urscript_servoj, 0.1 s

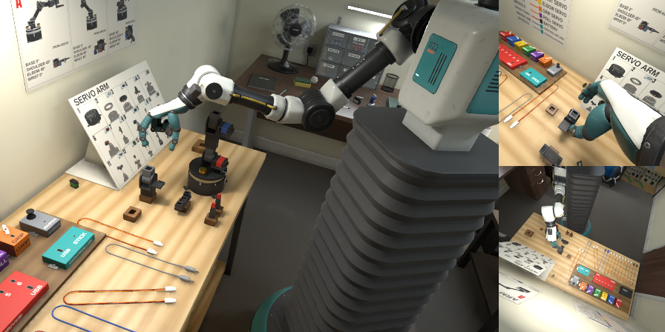R joints 30 5 74 11 -62 20, 629 -239 201, 11 32 -94, 96 -27 2, 57, tips 15 11 124, 23 83 126, 7 82 125, -10 40 66, -21 39 60. Torso joints 450. Base. Camera 685 666 758, -29 -79 -55, -96 23 17
servoj([0.5242, 0.0907, 1.2903, 0.1991, -1.0851, 0.3471])
rq_move(103)
set_thumb([0.015, 0.011, 0.124])
set_index([0.023, 0.083, 0.126])
set_middle([0.007, 0.082, 0.125])
set_ring([-0.010, 0.040, 0.066])
set_little([-0.021, 0.039, 0.060])
set_torso([0.450])
set_base([0.000, 0.000, 0.0000])

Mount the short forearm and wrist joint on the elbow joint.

servoj([0.5724, 0.0443, 1.1178, 0.0333, -0.9600, 0.5396])
rq_move(104)
set_little([-0.022, 0.039, 0.059])
set_base([0.000, 0.000, -0.0005])
